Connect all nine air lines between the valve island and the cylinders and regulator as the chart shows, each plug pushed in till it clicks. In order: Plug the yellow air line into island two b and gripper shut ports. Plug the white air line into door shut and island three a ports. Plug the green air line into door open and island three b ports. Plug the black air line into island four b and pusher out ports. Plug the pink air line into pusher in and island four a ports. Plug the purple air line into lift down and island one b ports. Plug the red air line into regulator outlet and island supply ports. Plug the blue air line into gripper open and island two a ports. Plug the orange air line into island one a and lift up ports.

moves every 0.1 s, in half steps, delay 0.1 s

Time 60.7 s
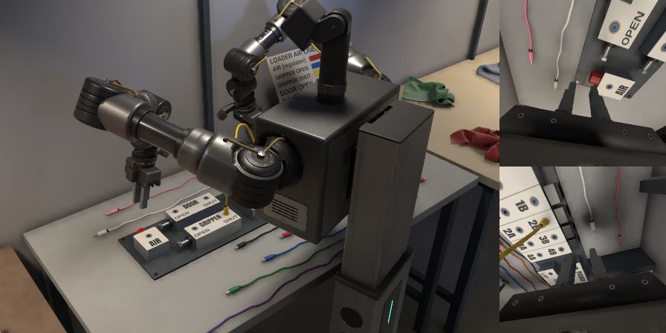C532 R503719638523596515442502581026e530617654 L418726559478596484567503425026e421626520

R491540525522500469500 L420520503473504530500e548514584
R493540522525502469500e405540426 L422522502473504530500e546532580
R492544519525502469500e404542413 L428526501473504530500
R490542515524500470500e414552416 L432524501473504530500
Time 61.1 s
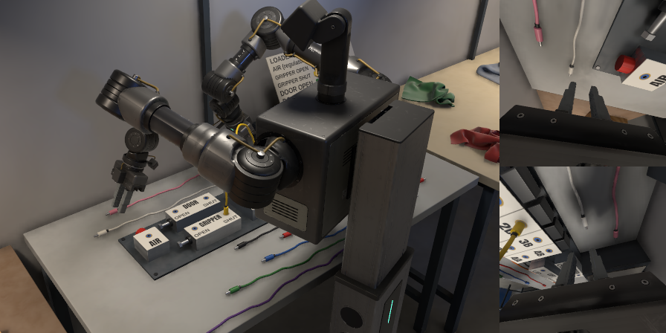C532 R502727643544585529443501582026e511625639 L402730559460586468565502424026e430631536

R493538510520500473500e429558423 L443524499475504527500
R497532508517500478500e445554433 L458520499480504523500
R498522506513500484500e464544453 L474516500487502516500
R499514502508500491500 L484510499491502511500
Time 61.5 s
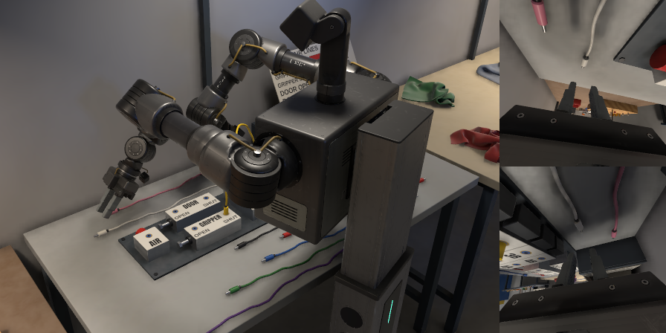C532 R501734645557573539443500582026e499636626 L393734559447573457563501423026e437642546

hold
R501502498501500498500
R500500500
hold
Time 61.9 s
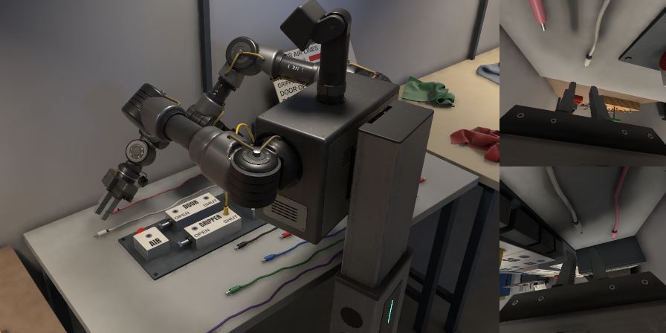C532 R500735645558571540444500583026e498638624 L392735558445571456563500422026e438643547

R500500500500500500495 L500500500500500500495
R500504500500498500500 L500506500500502500500
R500512500500496500500 L500512500500504500500
R500524500500494500500 L500524500500506500500
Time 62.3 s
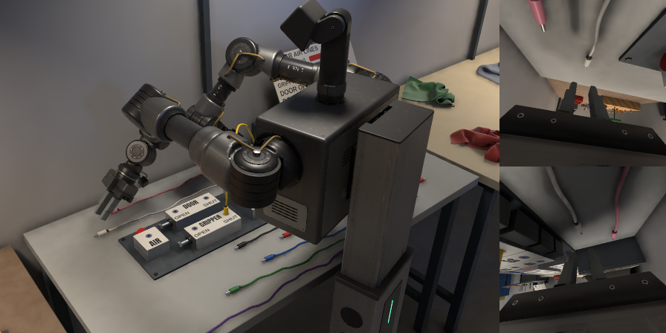C532 R500736645558571541442500582021e498639624 L392736559444571457561500421021e438644547

R498534499500492500500 L499534497500508500500
R498544499500490500500e497542498 L501546498500510500500
R497548501500490500500 L500550500500510500500
R498546499 L500546500500508500500
